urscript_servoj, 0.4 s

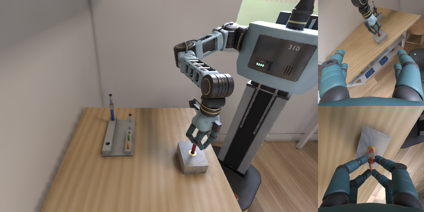R joints 75 19 -77 77 -106 95 77, 523 -60 121, 0 0 -100, -94 35 0, 12, tips 19 -14 130, 19 14 131, -19 6 131, -19 -5 131. L joints 10 42 27 131 -85 96 -143, 407 238 319, 42 -70 -57, -88 -19 -43, 112, tips 19 66 131, 19 -66 131, -19 -66 131, -19 66 131. Torso joints 662. Base. Camera 957 97 551, -64 -52 -56, -67 74 8
servoj([1.3081, 0.3263, -1.3450, 1.3481, -1.8459, 1.6509, 1.3387]) # right
rq_move(228) # right
set_thumb([0.019, -0.014, 0.130]) # right
set_index([0.019, 0.014, 0.131]) # right
set_middle([-0.019, 0.006, 0.131]) # right
set_ring([-0.019, -0.005, 0.131]) # right
servoj([0.1785, 0.7312, 0.4660, 2.2897, -1.4788, 1.6793, -2.4946]) # left
rq_move(0) # left
set_thumb([0.019, 0.066, 0.131]) # left
set_index([0.019, -0.066, 0.131]) # left
set_middle([-0.019, -0.066, 0.131]) # left
set_ring([-0.019, 0.066, 0.131]) # left
set_torso([0.662])
set_base([0.000, 0.000, 0.0000])

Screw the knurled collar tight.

servoj([1.2513, 0.3273, -1.2436, 1.3126, -1.9224, 1.6965, 2.3083]) # right
rq_move(255) # right
set_thumb([0.019, -0.006, 0.127]) # right
set_index([0.019, -0.004, 0.123]) # right
set_middle([-0.019, -0.010, 0.123]) # right
set_ring([-0.019, 0.012, 0.123]) # right
servoj([0.1797, 0.7318, 0.4657, 2.2893, -1.4780, 1.6795, -2.4939]) # left
